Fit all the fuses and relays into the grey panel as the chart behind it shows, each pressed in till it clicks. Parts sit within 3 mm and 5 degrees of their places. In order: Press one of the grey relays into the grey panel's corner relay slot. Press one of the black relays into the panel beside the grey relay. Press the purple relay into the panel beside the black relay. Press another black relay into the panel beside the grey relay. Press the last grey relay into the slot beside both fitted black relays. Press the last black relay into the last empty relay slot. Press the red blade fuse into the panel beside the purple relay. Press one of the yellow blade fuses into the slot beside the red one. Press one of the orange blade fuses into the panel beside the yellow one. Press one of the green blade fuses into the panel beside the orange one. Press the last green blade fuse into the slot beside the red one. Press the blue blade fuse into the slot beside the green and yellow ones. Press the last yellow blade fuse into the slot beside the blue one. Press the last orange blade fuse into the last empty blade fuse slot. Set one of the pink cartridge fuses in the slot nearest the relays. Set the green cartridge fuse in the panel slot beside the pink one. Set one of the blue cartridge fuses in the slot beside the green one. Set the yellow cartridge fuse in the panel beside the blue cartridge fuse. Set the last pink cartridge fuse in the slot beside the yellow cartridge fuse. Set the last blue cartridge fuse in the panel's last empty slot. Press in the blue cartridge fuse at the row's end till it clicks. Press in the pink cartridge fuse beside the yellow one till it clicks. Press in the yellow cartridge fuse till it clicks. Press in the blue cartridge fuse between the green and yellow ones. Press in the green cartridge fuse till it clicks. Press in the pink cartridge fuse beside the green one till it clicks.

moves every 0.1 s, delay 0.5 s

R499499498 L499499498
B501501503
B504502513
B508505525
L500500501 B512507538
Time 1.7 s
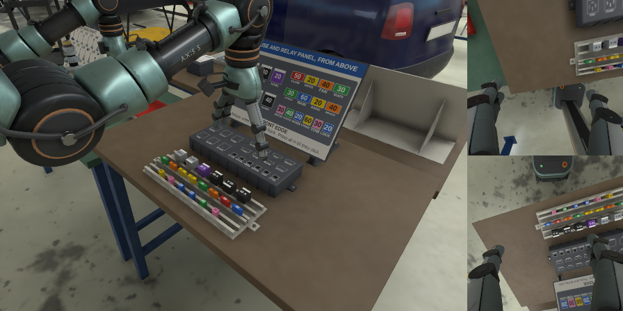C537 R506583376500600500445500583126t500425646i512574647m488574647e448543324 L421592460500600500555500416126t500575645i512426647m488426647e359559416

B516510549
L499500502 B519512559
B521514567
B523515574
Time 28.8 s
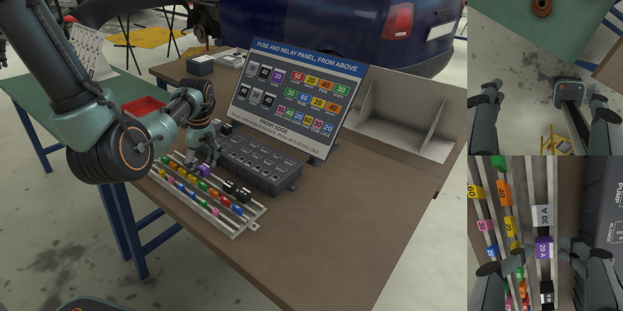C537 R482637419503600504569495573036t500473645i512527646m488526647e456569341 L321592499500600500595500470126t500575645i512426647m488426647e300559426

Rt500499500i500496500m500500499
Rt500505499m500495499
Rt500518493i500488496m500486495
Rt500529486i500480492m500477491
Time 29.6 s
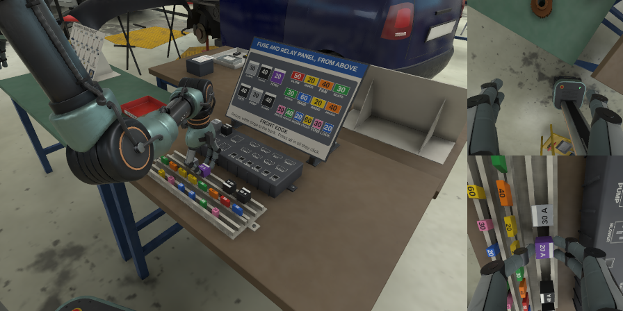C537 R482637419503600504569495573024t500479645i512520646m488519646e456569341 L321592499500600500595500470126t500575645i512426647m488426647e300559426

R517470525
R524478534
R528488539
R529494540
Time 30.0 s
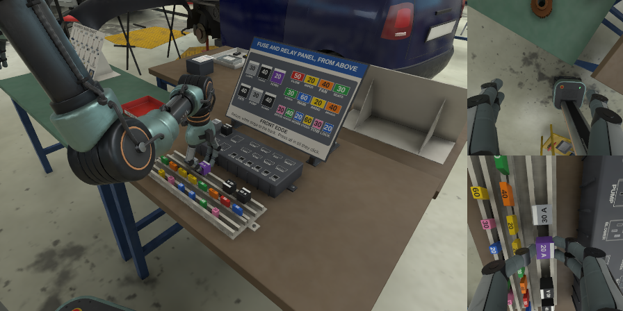C537 R482632419503600504568495573021t500480644i512519646m488519646e457568341 L321592499500600500595500470126t500575645i512426647m488426647e300559426

R527497539500500499500
R527498538
R525499535
R519500527
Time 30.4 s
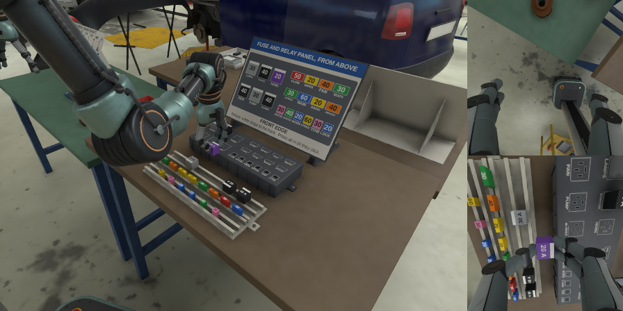C537 R492623432503600504569495573021t500480644i512519646m488519646e463566355 L321592499500600500595500470126t500575645i512426647m488426647e300559426

R513502518
R506503508
R502502502
hold
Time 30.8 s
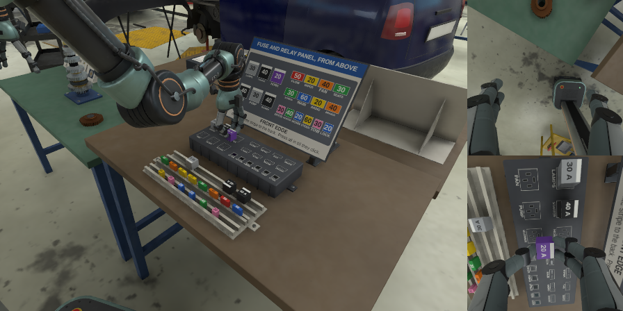C537 R504623449503600503569496573021t500480644i512519646m488519646e466559375 L321592499500600500595500470126t500575645i512426647m488426647e300559426

hold
hold
hold
R499501499
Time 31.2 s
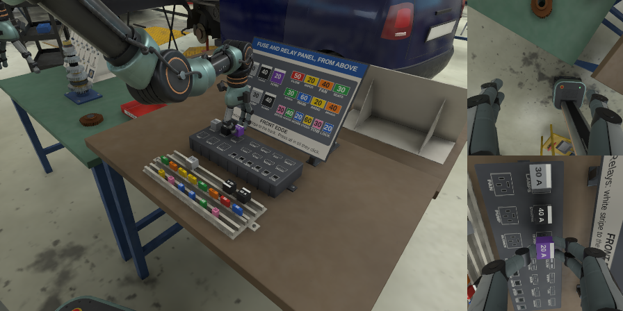C537 R507625454503600503569495573021t500480644i512519646m488519646e467556382 L321592499500600500595500470126t500575645i512426647m488426647e300559426

R498503499500499499500
R498504499
R499504499
R499504499
R499504499
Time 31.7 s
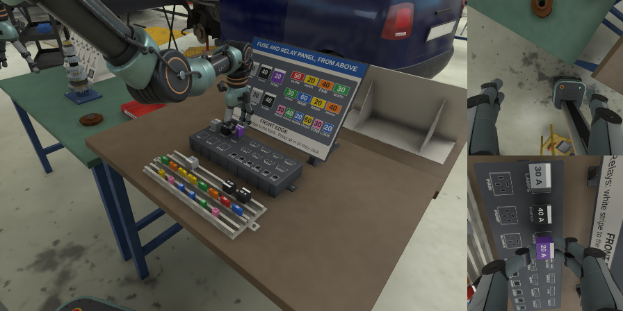C537 R507625454504600504569495573021t500480644i512519646m488519646e467556382 L321592499500600500595500470126t500575645i512426647m488426647e300559426

hold
R500502498t500529485
hold
hold
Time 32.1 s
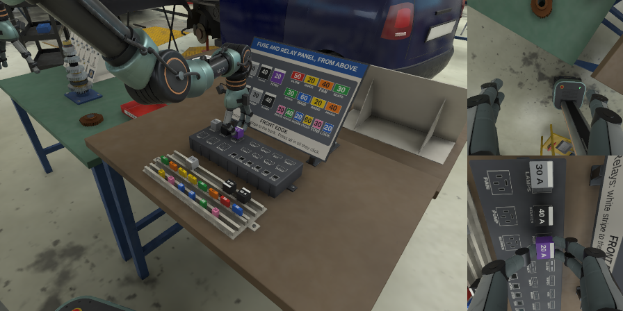C537 R507627454504600504568494573021t500480644i512519646m488519646e467556383 L321592499500600500595500470126t500575645i512426647m488426647e300559426

R500505498
R499509497
R499511497
R500512497
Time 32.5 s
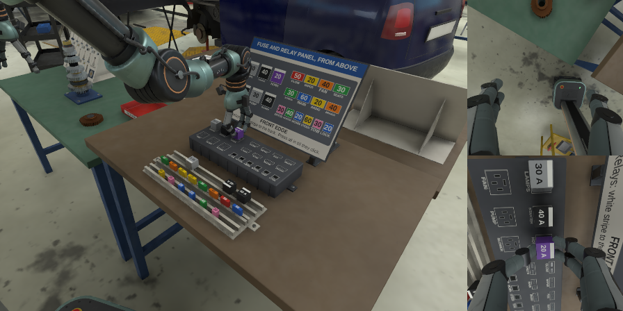C537 R507627454505600504568494573021t500480644i512519646m488519646e467556383 L321592499500600500595500470126t500575645i512426647m488426647e300559426

R500512497
hold
R500504497
R500501498
R500498498
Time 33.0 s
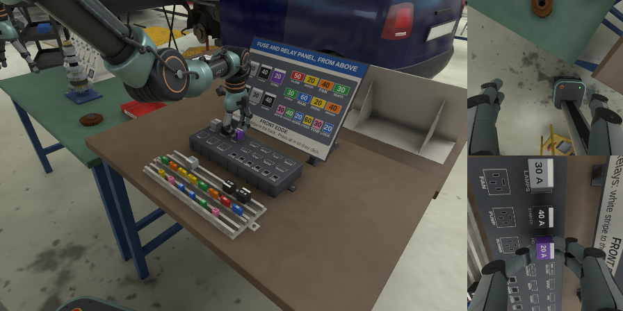C537 R507629454505600504568493573021t500481644i512519646m488519646e466555384 L321592499500600500595500470126t500575645i512426647m488426647e300559426

R499497498
R499497498
hold
hold
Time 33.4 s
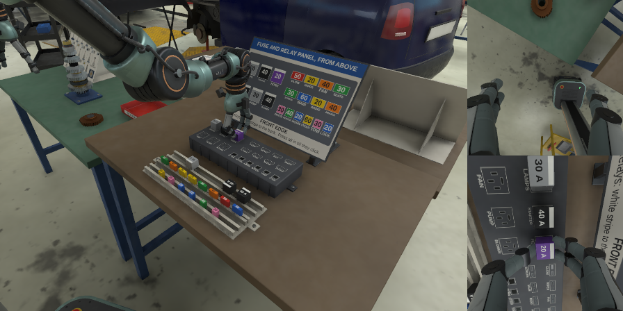C537 R507629454505600504568494573021t500480644i512519646m488519646e466555384 L321592499500600500595500470126t500575645i512426647m488426647e300559426

hold
Rt500523490i500481492m500480492
Rt500508497i500493498m500493498
Rt500499500i500501500m500501500
